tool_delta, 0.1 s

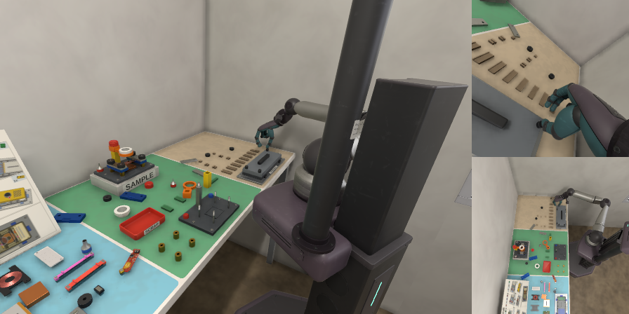R 166 424 1119, 1 100 0, -88 1 48, 24, tips 15 28 123, 24 67 125, 7 66 126, -10 40 66, -21 39 59. Base. Camera 487, 3 41 91, 100 -6 0

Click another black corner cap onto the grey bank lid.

R501499514499500500501t500499502i500500500m500501500r500501499l500500501 B500500500
